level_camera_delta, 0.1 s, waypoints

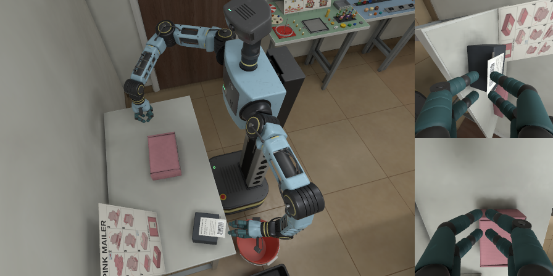R -330 1036 766, 0 100 0, 98 0 19, 3, tips 19 -10 131, 19 10 131, -19 10 131, -19 -10 131. L 98 1133 232, -88 47 10, -47 -88 5, 16, tips 18 17 130, 19 -16 130, -19 -16 130, -19 15 130. Base. Camera 2016, -1 85 53, 100 1 0

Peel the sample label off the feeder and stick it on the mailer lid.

R501500500500500500501t500500500i500500500m500500500r500500500 L465507504500500500505t500502501i500497501m500498501r500503501 B500500500
